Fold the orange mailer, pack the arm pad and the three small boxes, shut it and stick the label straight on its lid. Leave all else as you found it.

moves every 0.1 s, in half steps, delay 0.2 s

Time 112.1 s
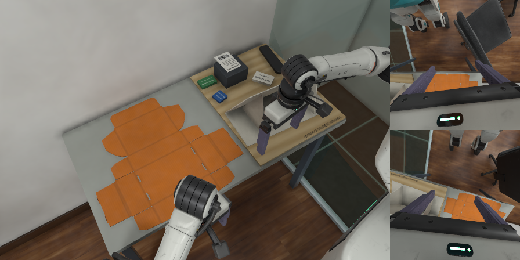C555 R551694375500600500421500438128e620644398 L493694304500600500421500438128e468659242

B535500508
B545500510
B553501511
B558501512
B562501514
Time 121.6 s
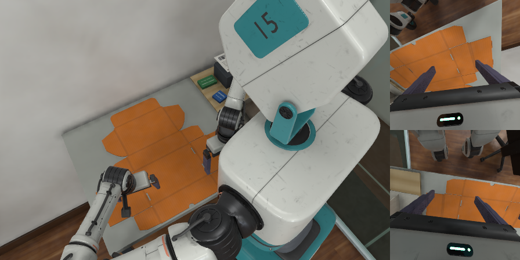C555 R515753387497600498413496450128e545642443 L440753358502598521406509466128e429668272

L506500456479484498500
L505498468482488498500e495494510
L505498476487490498500e497494506
L502498484493494498500e499494501
L500500492496498498500
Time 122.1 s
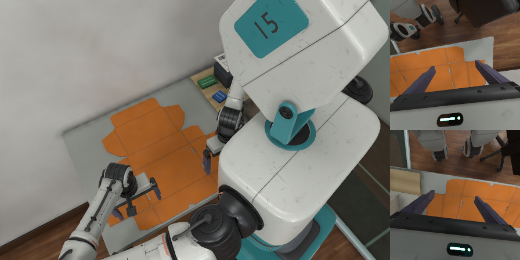C555 R515753388497600498413496450128e545642443 L442753347503600504413504452128e429667273

hold
hold
R500538500500500500479 L501538501500500500479
R501578501500500500460 L501578501500500500460
R501592501500500500460e490582501 L500592500500500500460
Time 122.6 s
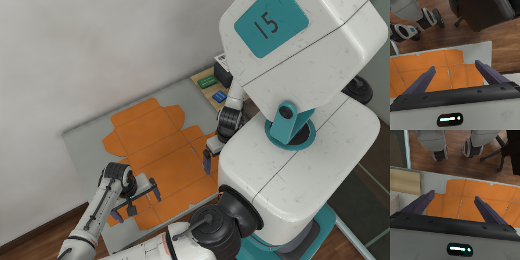C555 R515759387497600498413497450128e544645443 L443759346504600502413504451128e429668274

R500584500499500501468e511598506 L500584500501500501463
R500558500e520576509 L501558501
R501530501e515544505 L500530500
R500518500e508528500 L499518499
R500516500e500514497 L500516500
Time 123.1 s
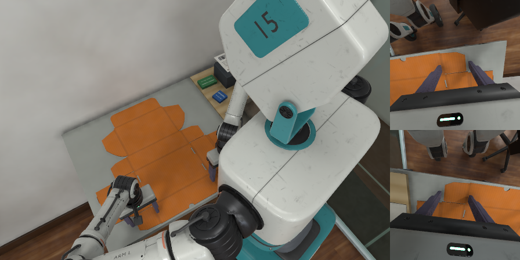C555 R515775388497600498413496450086e545665444 L443775346503600502413504451085e429675278

R500510500e497506497 L500510500
R500510500500500500500e499506499
Re504508502
hold
hold
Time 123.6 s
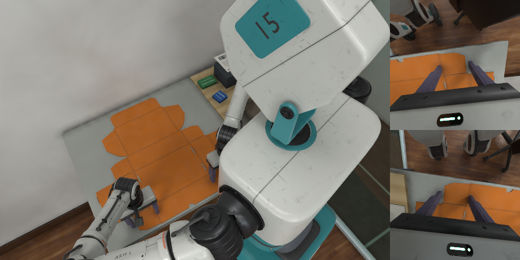C555 R515776388497600499413497450086e545666444 L442776346503600502413503450085e429675279

R489506494 L511506506
R482502490 L521502511
R481496488 L522496512
R489488494 L511488506
R489474494 L511474506
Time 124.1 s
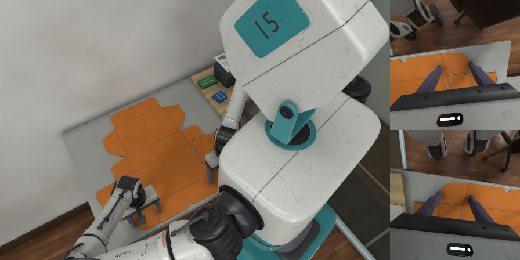C555 R513776387498600499413498450087e543666443 L444776347502600501413503450087e429676280

R486464491 L514466509
R479460489 L521460513
R471456484 L529458516
R462458478 L538460520
R460468478 L539470521
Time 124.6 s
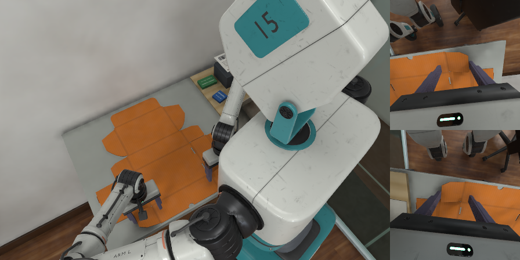C555 R511767385499600499413499451088e542661442 L447767349501600501413501450087e428673280

R482494490 L517498509
R507522504 L492524494
R519538512 L481538488
R522538512496500507477 L479540487503500492478
R528526518494500511500 L474528484506500489500
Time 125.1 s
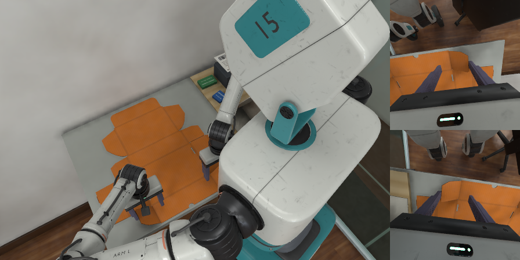C555 R511767385499600499413499450087e542661443 L446767349501600501413502450086e428674279

R536516521491500514460 L464516479509500486460
R532516517491500517460 L468514481509500483500
R522520512492500515473e571534529 L478520488508500485500
R511514506494500508500e552530517 L487514495506500492500e500494494
hold
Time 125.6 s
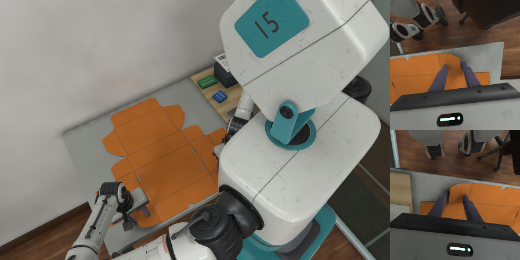C555 R519773390486599492414484451045e558667451 L439773344514599508414516451046e430673272

hold
hold
hold
hold
R487498493500500503500 L513500507
R476496487 L524496516502500496500
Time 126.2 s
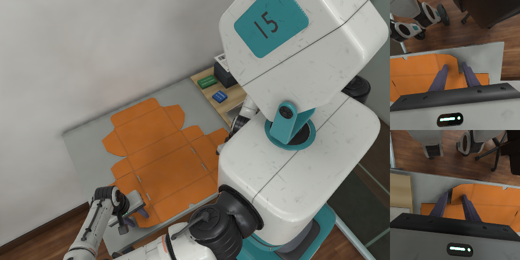C555 R519774390485598491414483451045e561668452 L438774344515598509414518451046e430672272

R483496491499500501500 L524478516505500490500
L521462513510500485500
R494500497 L531456518512502481500
L535456519511500479503
L536460521508500485500
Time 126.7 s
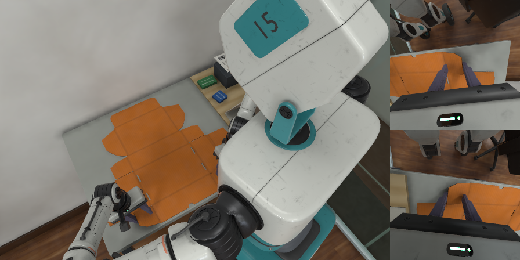C555 R516773388484598491415481451045e559668451 L444768347523596514416527452046e431670270

R500500500 L539468521506500492492
L540478522
L540490522501500499485
L539504524
L539514524499500499480
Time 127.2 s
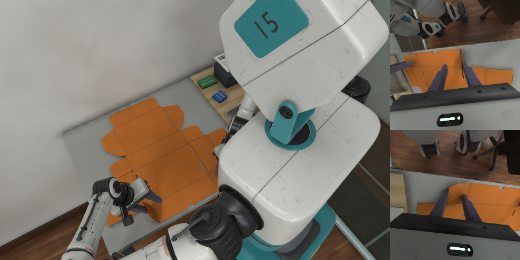C555 R515773388484598491415481451045e559669451 L454759353532593519419537454049e430670271

L539528521
L538540520
L532544517e498520530
L524544513
L514540509
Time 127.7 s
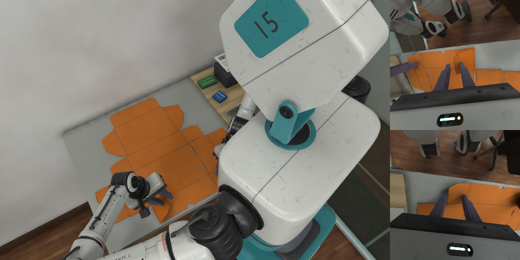C555 R516773388484598491415481451045e559668451 L465766359533593518419537454029e429676279

L507536504
L504522502
hold
L503520500
hold
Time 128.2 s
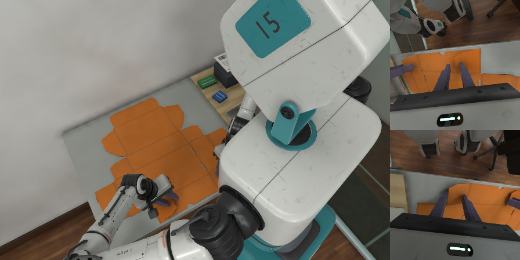C555 R516773388483598491415481451045e559669451 L467772361532593518419536454029e429679282

R497496500499500501500
R487480495496502507500
R478464491492502515500
R468456486488500519500
R461456482490500518500
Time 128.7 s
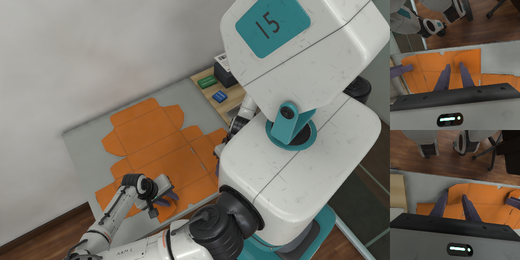C555 R515770387480597489415477452046e562668452 L467772361532593518419536454029e429679282

R460460480493500513500
R458468479494500508493
R458480479497500506500
R460492480499500501486e461498485
R458504479e455500482
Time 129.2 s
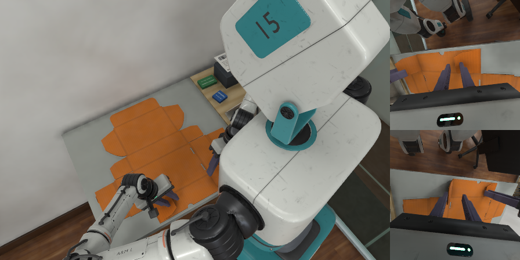C555 R504760382468593482419463454045e561666452 L467772361532593518419536454028e429679282

R458514479500500500497
R461528479
R462540480
R467544485
R475544488
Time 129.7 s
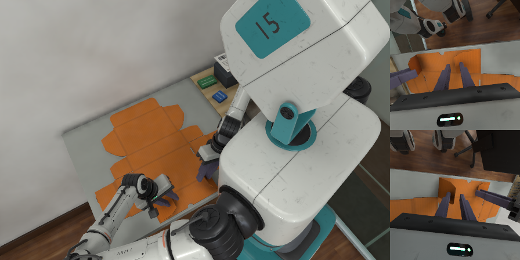C555 R494764376468593482419463454030e550670446 L467772361532593518419536454028e429679282

R485542492
R492536497
R494522500
R497514500 L503514500
R500484503 L496484498
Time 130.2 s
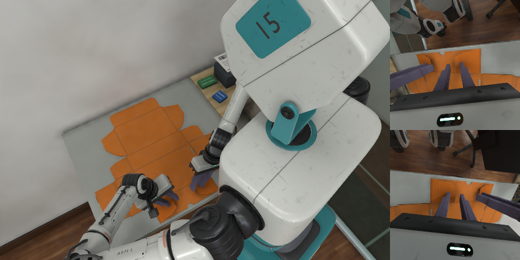C555 R489772373468593482419463454030e547676442 L467772361531593518419536454029e429679282

R507448507500500500518e504456516 L486448494501502499519
R515424510506500489500e486428508 L478424491495502513500
R528424518513500476539 L471424486487500524540
R545432542516500471500 L440432485484500529500
R554444570516500471540 L410444492485500528529
